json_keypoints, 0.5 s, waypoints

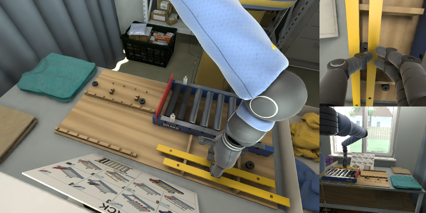R 888 -81 78, 0 0 -100, -100 8 0, 2, tips 0 -11 177, 15 14 178, -15 14 178. Base. Camera 1105 -225 653, -57 -14 -81, -24 97 0
{"arm": {"points": [887.2, -81.4, 197.8, 898.7, -82.3, 77.9, 876.6, -80.6, 77.8], "thumb": [0.0, -10.5, 176.7], "index": [15.2, 14.2, 178.2], "middle": [-15.2, 14.2, 178.1]}, "base": [0.0, 0.0, 0.000]}

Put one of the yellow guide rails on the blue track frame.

{"arm": {"points": [883.3, -82.2, 212.0, 893.4, -83.0, 92.0, 873.5, -81.5, 92.0], "thumb": [0.0, 8.1, 166.4], "index": [15.2, -2.8, 171.2], "middle": [-15.2, -2.7, 171.1]}}
